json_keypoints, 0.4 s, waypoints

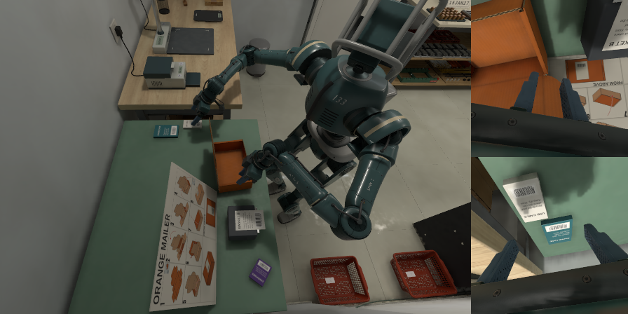R 566 -320 110, 53 -15 -83, 26 96 0, 96. L 485 108 159, 44 -13 -89, 56 81 16, 32. Base. Camera 680 445 901, -24 -49 -84, -93 36 5
{"right": {"points": [502.2, -302.2, 209.8, 550.8, -375.8, 109.9, 581.3, -263.8, 109.7]}, "left": {"points": [432.0, 122.9, 265.4, 499.4, 128.9, 162.8, 470.1, 86.3, 154.5]}, "base": [0.0, 0.0, 0.000]}

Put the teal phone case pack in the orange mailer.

{"right": {"points": [616.2, -325.4, 203.2, 656.9, -399.0, 99.7, 691.1, -288.1, 99.4]}, "left": {"points": [447.7, 128.6, 300.3, 503.6, 136.4, 191.2, 464.8, 102.5, 181.5]}, "base": [0.0, -0.1, 0.000]}
